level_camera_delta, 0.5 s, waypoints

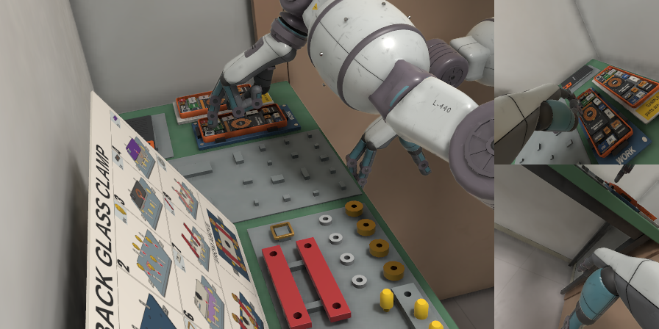R 227 730 1051, 9 100 2, -99 9 -4, 119, tips 21 -14 152, 30 130 154, 6 130 154. L -45 516 957, 0 100 0, 100 0 8, 0, tips 45 -96 117, 40 -136 149, 7 -50 81. Base. Camera 1407, -6 54 84, 99 11 0

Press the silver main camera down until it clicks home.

R500500500500501501500t500500500i500500500m500500500 L492512490501510500500t500499500i500501501m500500500 B500500500
